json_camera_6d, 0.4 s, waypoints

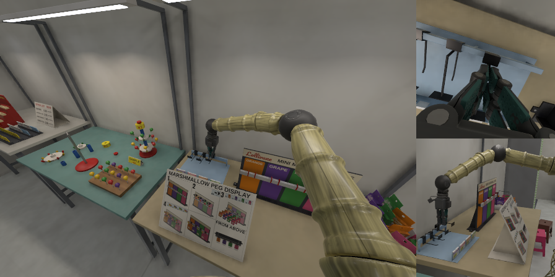R 25 110 1005, -1 83 55, 93 21 -31, 3. Base. Camera 761, 0 -84 -55
{"arm": {"position": [0.025, 0.110, 1.005], "rotation": [0.375, -0.510, 0.774, 0.927, 0.212, -0.309], "gripper": 0.003}, "base": [0.000, 0.000, 0.000]}

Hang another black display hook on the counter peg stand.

{"arm": {"position": [0.063, 0.099, 0.869], "rotation": [0.374, -0.509, 0.775, 0.927, 0.211, -0.309], "gripper": 0.000}, "base": [0.000, 0.000, 0.000]}
